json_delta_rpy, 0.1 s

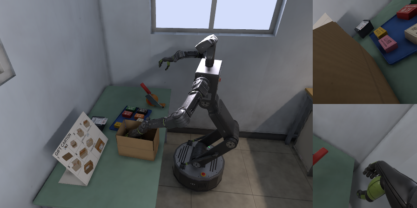R 477 -285 296, 37 1 -93, 93 0 37, 50, tips 15 14 125, 21 80 126, 4 79 125, -12 80 122, -27 81 110. L 459 480 30, 6 0 -100, -99 -10 -6, 96, tips 15 11 123, 21 -104 125, 4 -104 125, -13 -105 121, -27 -100 105. Base. Camera -111 1527 1177, 28 -77 -57, -94 -33 -1

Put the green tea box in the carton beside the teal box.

{"left": {"position": {"x": 0.2, "y": 0.5, "z": 18.2}}}
